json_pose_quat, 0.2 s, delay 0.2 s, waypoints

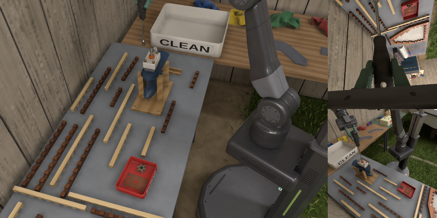R 637 96 522, -7 74 -67, -100 -8 2, 32. Base. Camera -104 867 1115, 43 -52 -74, -77 -64 0
{"arm": {"position": [0.637, 0.096, 0.522], "rotation": [0.270, -0.670, 0.621, 0.304], "gripper": 0.032}, "base": [0.000, 0.000, 0.000]}

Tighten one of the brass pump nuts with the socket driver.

{"arm": {"position": [0.616, 0.094, 0.483], "rotation": [0.305, -0.680, 0.609, 0.272], "gripper": 0.000}, "base": [0.000, 0.001, 0.000]}
